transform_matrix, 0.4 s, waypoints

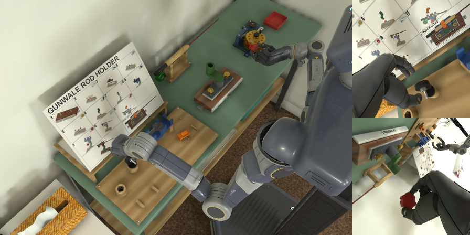R 430 -334 200, 100 0 0, 0 97 -26, 19, tips 16 23 124, 15 69 125, 6 45 63, -10 43 56, -22 42 51. L 534 350 127, 0 0 -100, -100 -1 0, 48, tips 15 -15 124, 23 -79 126, 6 -78 125, -10 -41 66, -21 -39 59. Base. Camera 22 683 1252, 35 -42 -83, -77 -64 0
right matrix: -0.003 0.001 1.000 0.430 -0.260 0.966 -0.002 -0.334 -0.966 -0.260 -0.002 0.200; gripper: 0.019; thumb: 0.016 0.023 0.124; index: 0.015 0.069 0.125; middle: 0.006 0.045 0.063; ring: -0.010 0.043 0.056; little: -0.022 0.042 0.051
left matrix: 0.007 -1.000 0.001 0.534 -1.000 -0.007 0.000 0.350 0.000 -0.001 -1.000 0.127; gripper: 0.048; thumb: 0.015 -0.015 0.124; index: 0.023 -0.079 0.126; middle: 0.006 -0.078 0.125; ring: -0.010 -0.041 0.066; little: -0.021 -0.039 0.059
base: 0.000 0.000 0.000

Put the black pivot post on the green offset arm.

right matrix: -0.003 0.001 1.000 0.430 -0.259 0.966 -0.002 -0.334 -0.966 -0.259 -0.003 0.200; gripper: 0.003; thumb: 0.019 0.052 0.115; index: 0.019 0.041 0.115; ring: -0.011 0.044 0.056
left matrix: 0.001 -1.000 0.000 0.534 -1.000 -0.001 0.000 0.351 0.000 0.000 -1.000 0.098; gripper: 0.033; thumb: 0.015 -0.025 0.124; index: 0.023 -0.070 0.125; middle: 0.006 -0.072 0.125; little: -0.021 -0.039 0.060
